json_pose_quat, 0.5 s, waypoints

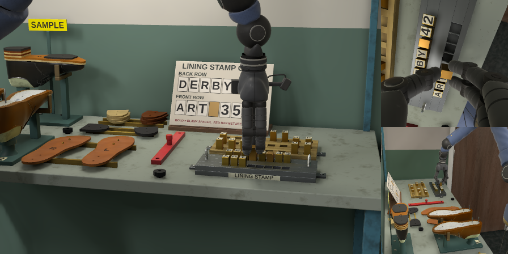R 346 -821 879, 5 -1 -100, -100 -4 -5, 11, tips 0 -17 177, 15 15 178, -15 18 179. Base. Camera -1084 -784 1294, 96 7 -25, 7 -100 -1
{"arm": {"position": [0.346, -0.821, 0.879], "rotation": [0.012, -0.719, 0.694, -0.021], "gripper": 0.011, "thumb": [0.000, -0.017, 0.177], "index": [0.015, 0.015, 0.178], "middle": [-0.015, 0.018, 0.179]}, "base": [0.000, 0.000, 0.000]}

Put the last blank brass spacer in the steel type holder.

{"arm": {"position": [0.346, -0.820, 0.867], "rotation": [0.012, -0.719, 0.695, -0.020], "gripper": 0.000, "thumb": [0.000, -0.010, 0.175], "index": [0.015, 0.013, 0.177], "middle": [-0.015, 0.010, 0.176]}}
